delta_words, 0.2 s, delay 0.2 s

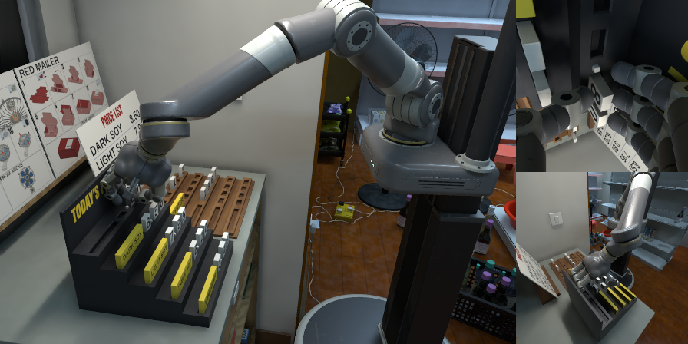R -274 508 856, -41 81 43, -88 -48 6, 18, tips 0 -21 176, 30 18 178, 0 20 179, -30 18 178. Base. Camera 1541, 2 46 89, 100 -4 0

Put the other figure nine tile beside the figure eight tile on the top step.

R right 5 up 23 away 20 tipright 1 open 2t500499501i500501500m500499500r500500500 B500500500
